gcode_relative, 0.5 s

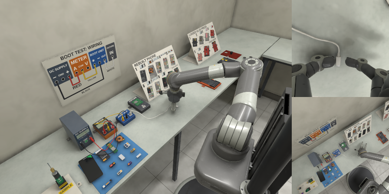R 458 -318 839, 8 -27 -96, 28 -92 28, 22, tips 0 -24 158, 30 124 157, 0 21 160, -30 125 157. Base. Camera 84 592 1721, 43 -64 -63, -85 -52 -6

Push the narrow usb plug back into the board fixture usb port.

G91 G1 X0.5 Y0.6 Z-11.1 A-0.8 B0.1 C0.0 S22.1
